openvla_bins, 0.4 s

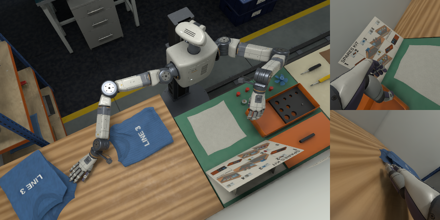R -464 374 1429, -22 62 76, -68 46 -57, 29, tips 56 104 74, 27 142 99, 4 153 102, -18 145 98, -40 122 85. L 468 6 1315, 4 43 90, 13 -90 42, 60, tips 15 -9 124, 21 -84 126, 4 -84 125, -12 -84 122, -27 -87 109. Base. Camera 2201, -4 -42 -91

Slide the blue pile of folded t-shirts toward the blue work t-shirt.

148 120 128 131 130 127 38 128 128 128 128 129 126 129 128 128 128 128 128 128 128 128 128 128 128 128 128 128 159 128 128 128 128 128 128 128 128 128 128 128 128 128 128 128 128 128 128
